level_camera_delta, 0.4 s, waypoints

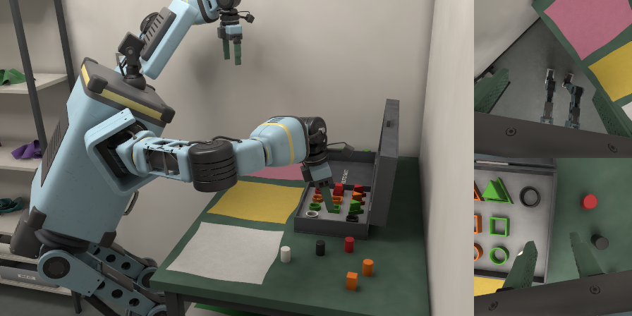R 213 603 1163, 26 97 1, 1 1 -100, 44. L -33 325 1763, 0 100 0, 34 0 -94, 110. Base. Camera 718, -2 37 93, 100 5 0

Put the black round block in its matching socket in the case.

R472517431500507500500 L500500500500500500500
